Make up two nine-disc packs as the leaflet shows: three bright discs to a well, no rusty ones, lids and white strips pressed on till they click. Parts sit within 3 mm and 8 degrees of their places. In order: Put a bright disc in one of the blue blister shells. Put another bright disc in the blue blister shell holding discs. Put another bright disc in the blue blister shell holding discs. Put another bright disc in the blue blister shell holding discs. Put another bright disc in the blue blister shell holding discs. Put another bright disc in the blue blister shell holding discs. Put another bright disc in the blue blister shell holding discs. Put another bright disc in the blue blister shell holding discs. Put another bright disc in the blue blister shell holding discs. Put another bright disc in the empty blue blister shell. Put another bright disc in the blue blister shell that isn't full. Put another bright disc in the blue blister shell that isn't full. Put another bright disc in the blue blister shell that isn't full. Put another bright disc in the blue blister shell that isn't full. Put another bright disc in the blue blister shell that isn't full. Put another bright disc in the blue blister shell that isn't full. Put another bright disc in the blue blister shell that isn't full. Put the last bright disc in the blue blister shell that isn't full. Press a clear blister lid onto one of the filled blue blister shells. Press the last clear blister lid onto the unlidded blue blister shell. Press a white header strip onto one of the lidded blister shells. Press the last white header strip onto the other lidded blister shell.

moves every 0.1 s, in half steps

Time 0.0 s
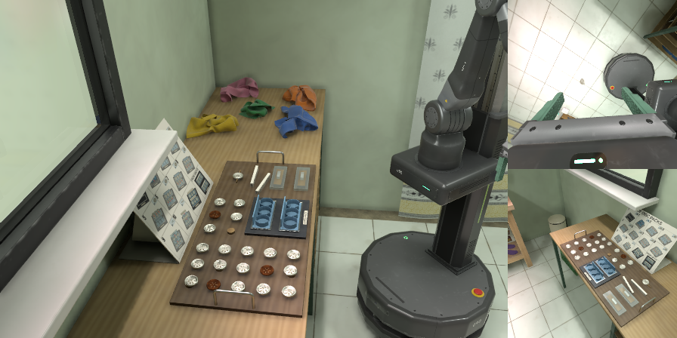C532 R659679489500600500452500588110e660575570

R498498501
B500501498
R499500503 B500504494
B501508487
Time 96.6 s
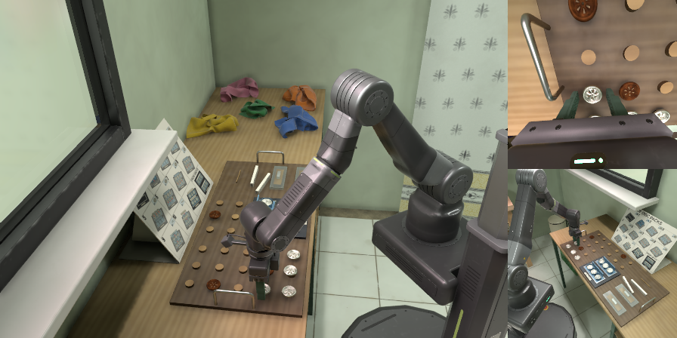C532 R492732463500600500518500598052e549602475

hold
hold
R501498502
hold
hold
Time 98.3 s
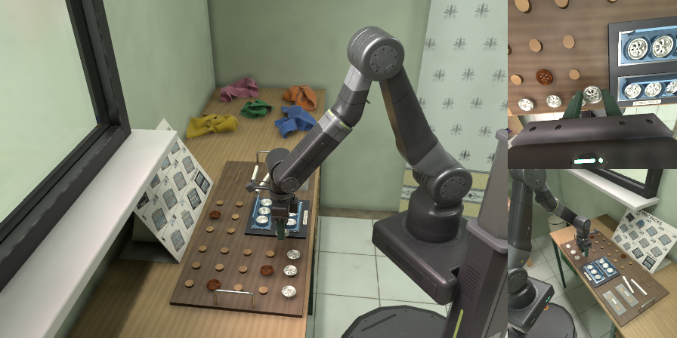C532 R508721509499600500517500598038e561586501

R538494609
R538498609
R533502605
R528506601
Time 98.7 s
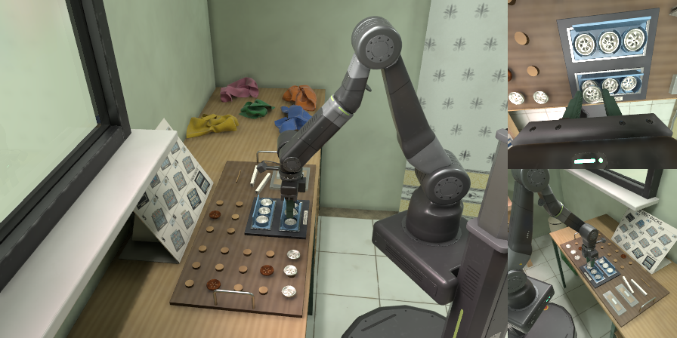C532 R516720532499600500517501598038e564585513

R523510593
R514516579
R506522556
R501526531
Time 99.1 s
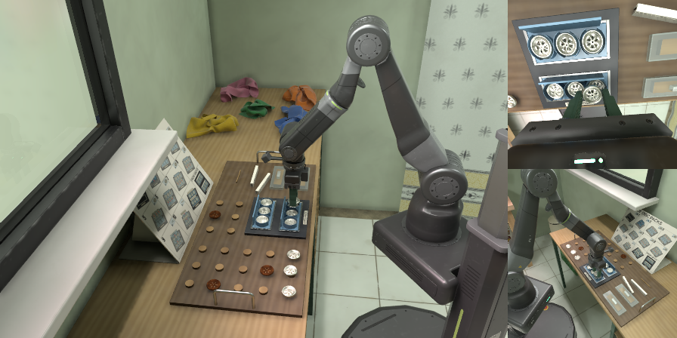C532 R519724549500600500518500598038e561587522

R498518511
R499508503
hold
hold
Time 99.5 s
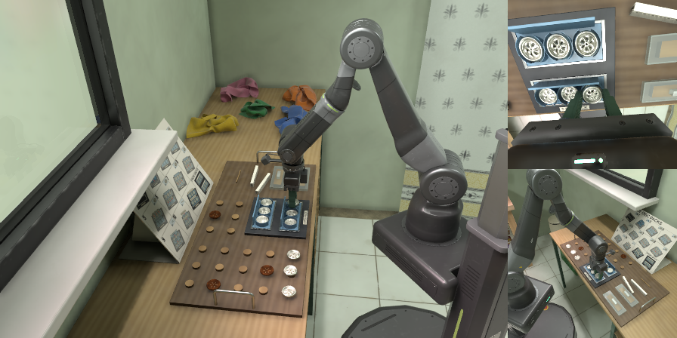C532 R519727550500600500517500598038e559589524

hold
hold
hold
R502498499
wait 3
R502498499500500500515
hold
hold
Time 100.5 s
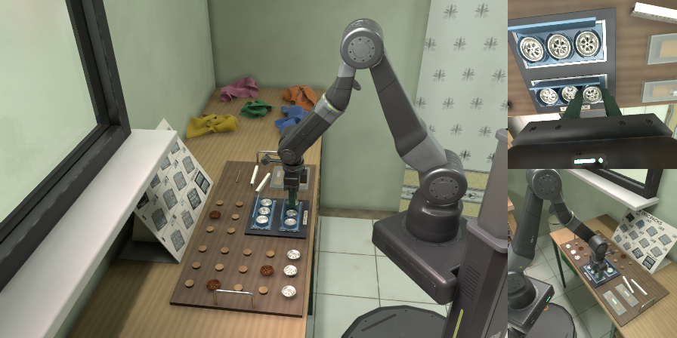C532 R518726550500600500518500598041e559589523

R503500501
hold
hold
R502492496
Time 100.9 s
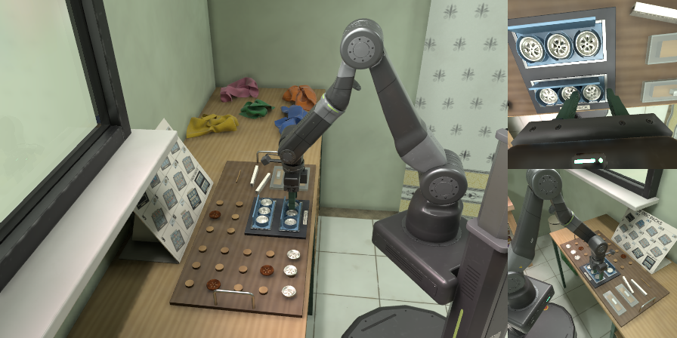C532 R519727550500600500518500598053e559589523

R501480490
R500474471
R498478446
R497486423
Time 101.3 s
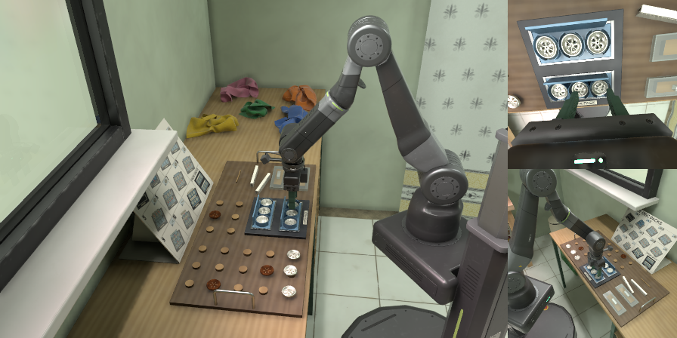C532 R518722544500600500518500598053e562586519

R496492410
R495496401
R496498395
R496498395
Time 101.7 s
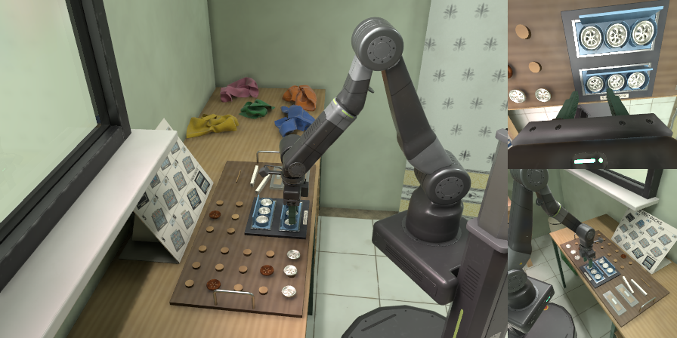C532 R517722523500600501518499598053e564585507

R494500396
R494506403
R495510412
R494516430
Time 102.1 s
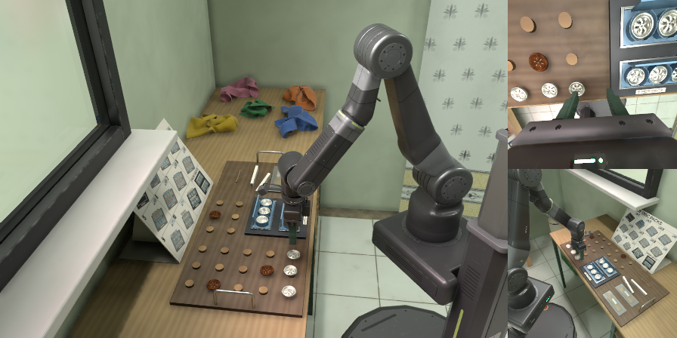C532 R515723502500600501518499598053e564585496

R497522452
R500520474
R502510492
hold
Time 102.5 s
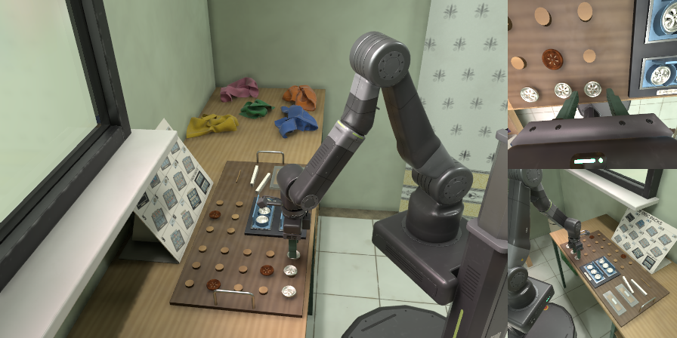C532 R515726494500600501518499598053e561588492

hold
hold
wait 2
R499500503
hold
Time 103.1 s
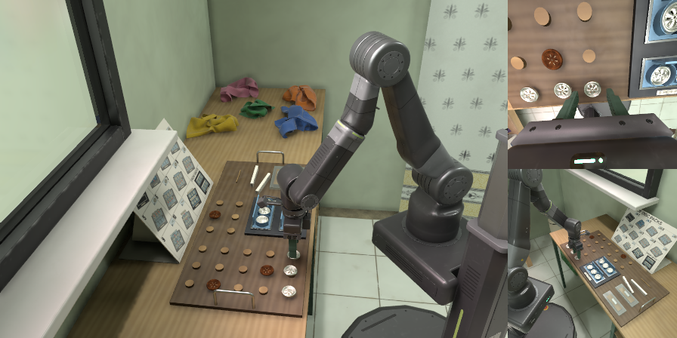C532 R515727495500600500518500598053e561588492

hold
hold
R501514502
R501528502
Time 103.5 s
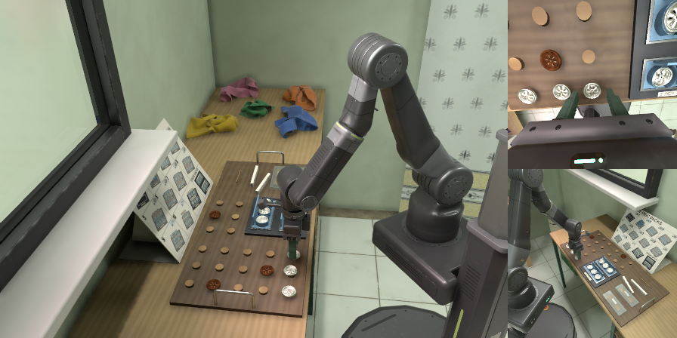C532 R515729495500600500518500598053e560588492

R501528502
R503518501
R503508501
hold
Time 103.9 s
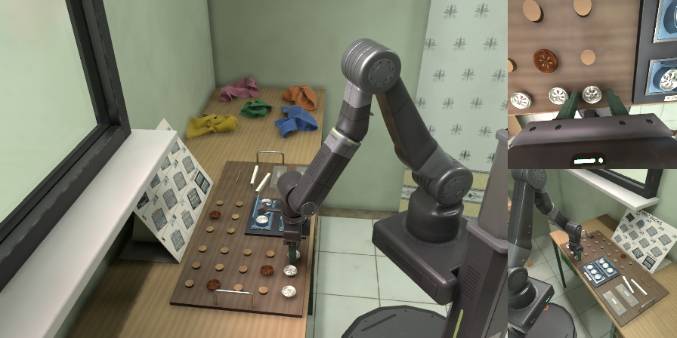C532 R515732495500600500518500598053e557591491

hold
R500500500500500500483
hold
R501498502
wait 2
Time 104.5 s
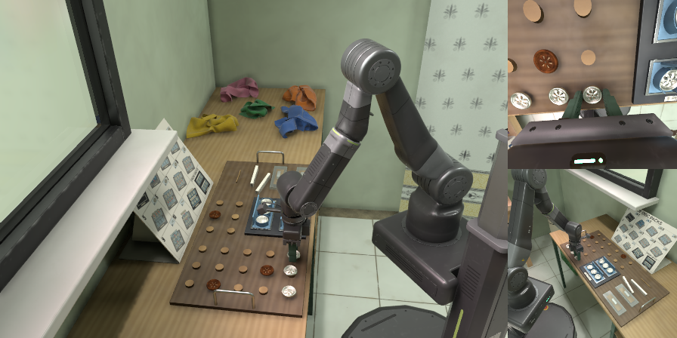C532 R514732495500600500518500598037e557591491

hold
R501496502
R502480511
R503462527
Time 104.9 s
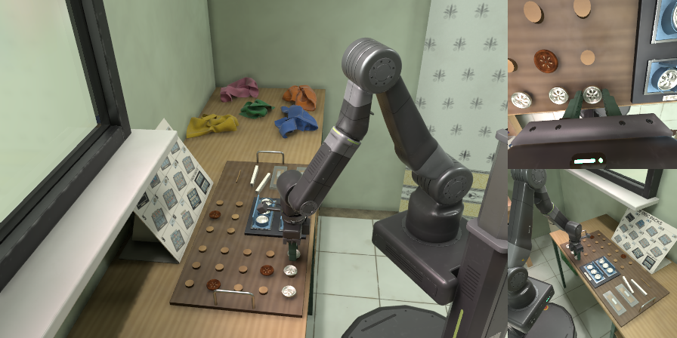C532 R514731496500600500517500598037e558590492

R503458555
R502464580
R502474597
R502482602
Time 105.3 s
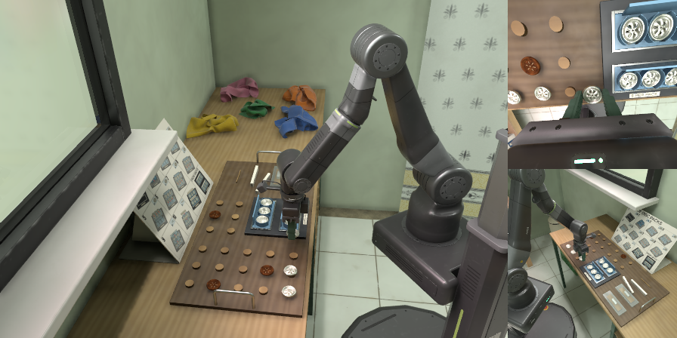C532 R515723511500600500518500598037e563586502

R501498593
R500510577
R500520548
R500522522
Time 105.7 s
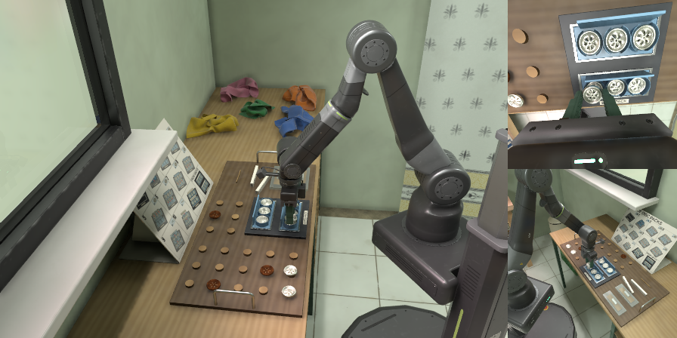C532 R515725527500600500518500598037e560587510

R501514504
hold
hold
hold
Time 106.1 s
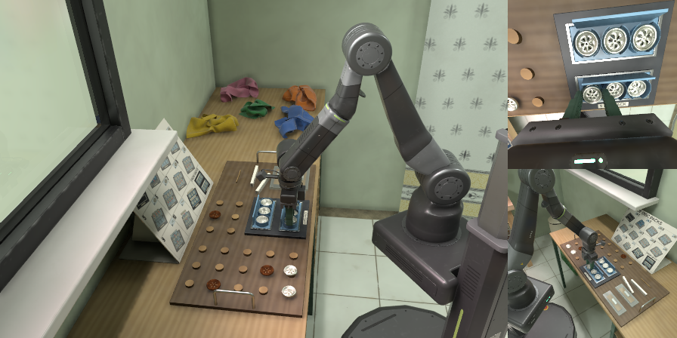C532 R515726528500600500518500598037e558588511

R501500502500500500515
hold
hold
R502498499
hold
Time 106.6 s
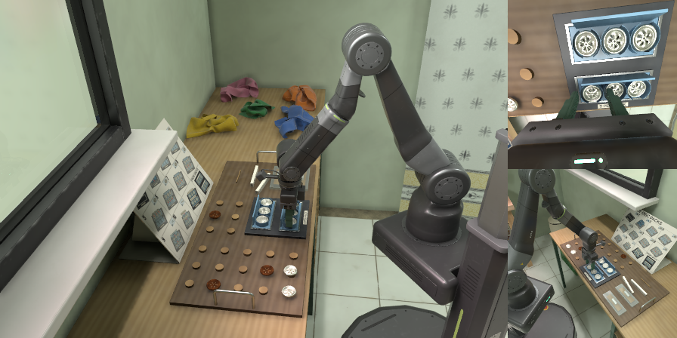C532 R515727528500600500518500598052e558588511

hold
R502496499
R500486493
R500474481
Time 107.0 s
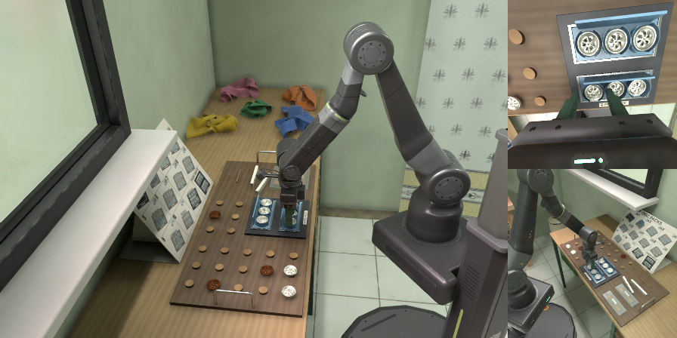C532 R514725527500600500518500598052e559587510

R499474455
R497482426
R496492402
R495496391
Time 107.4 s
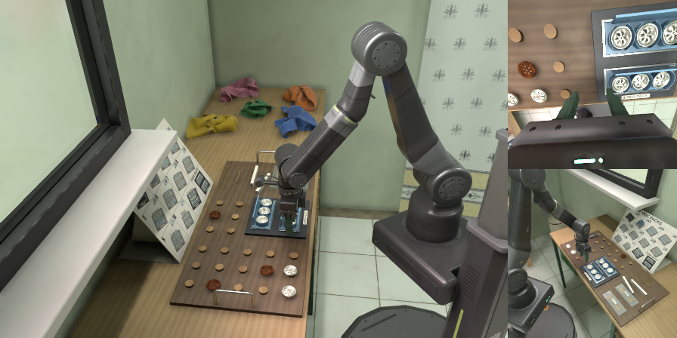C532 R513721510500600501518499598052e563585502

R494500389
R492502390
R495508398
R496514410
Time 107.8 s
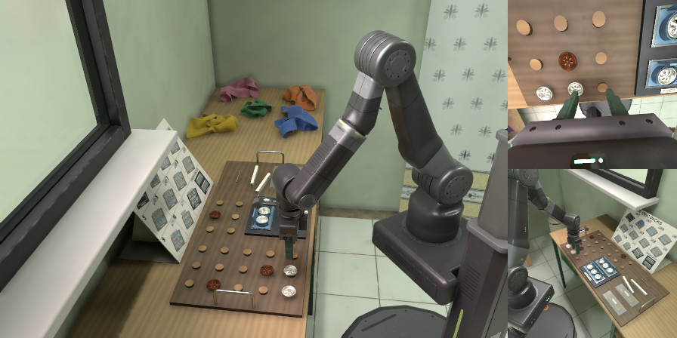C532 R512723487500600501518499598052e564587490

R496520436
R497524463
R499516484
hold
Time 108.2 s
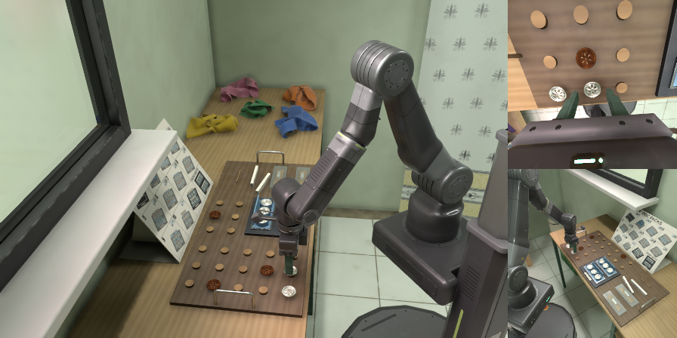C532 R511727479500600501518499598052e561590484

hold
hold
R501514502
R501528502
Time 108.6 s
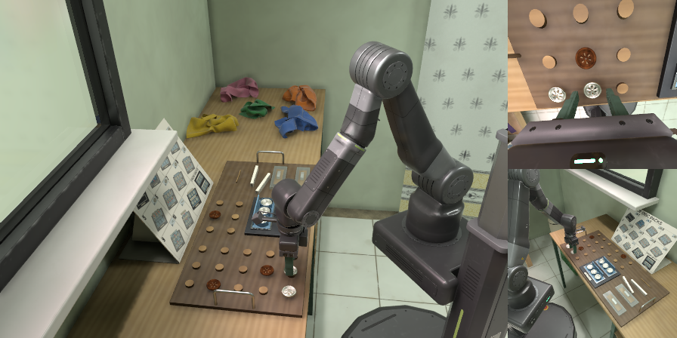C532 R511729479500600500518500598052e560590483

R501528502
R501518502
hold
hold
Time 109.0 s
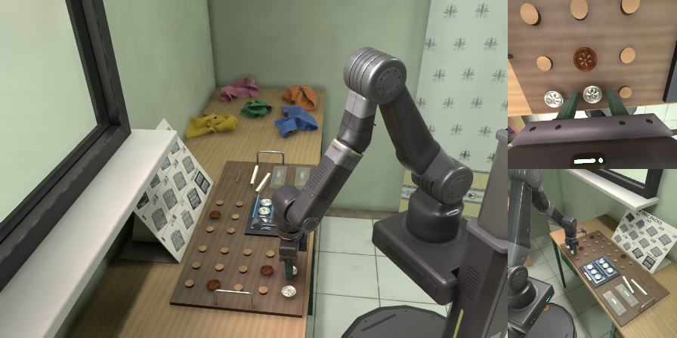C532 R511732479500600500518500598052e557593482

R501500502500500500484
hold
hold
hold
hold
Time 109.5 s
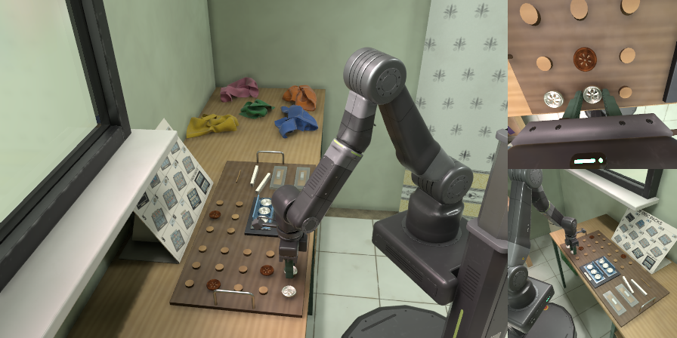C532 R511732479500600500518500598038e557593482

hold
R502494503
R503478512
R504460528
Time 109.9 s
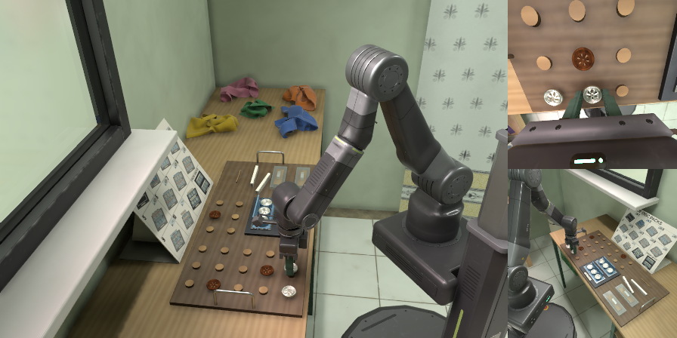C532 R511729481500600500517500598038e558592483

R508458559
R512468590
R514478608
R514482613
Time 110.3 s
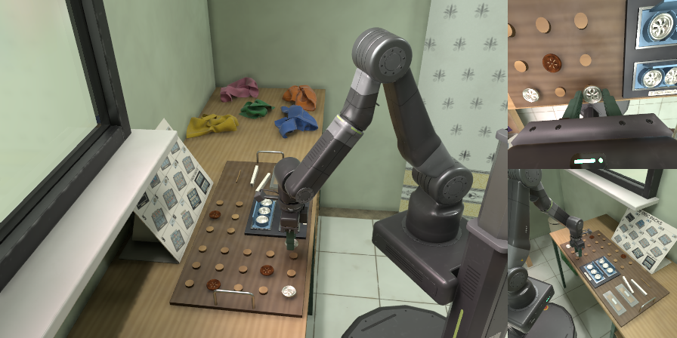C532 R514723500500600500517500598038e563586494

R514488613
R514492613
R514496613
R512500612
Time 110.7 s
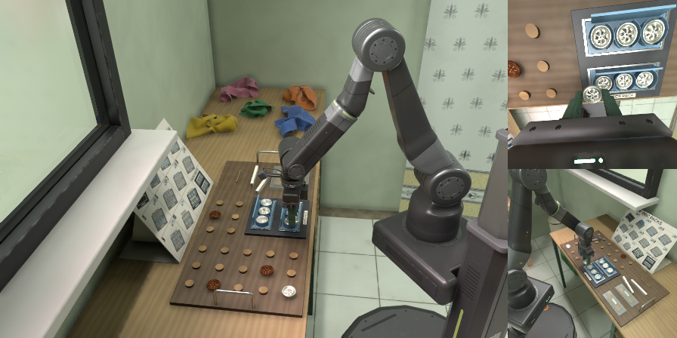C532 R516721524500600500518500598038e564585507

R507508598
R504518579
R501524549
R498522523
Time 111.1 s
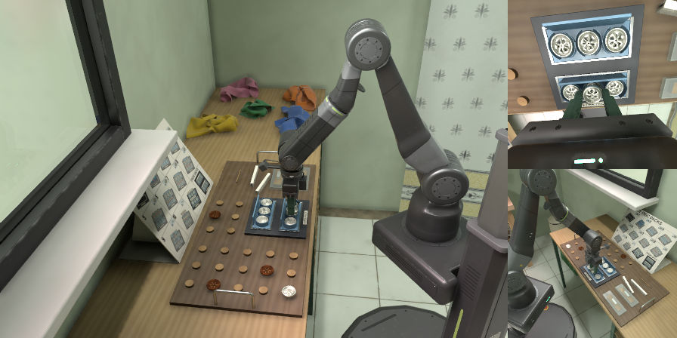C532 R517725539500600500518500598038e560587516

R499514506
hold
hold
hold
hold
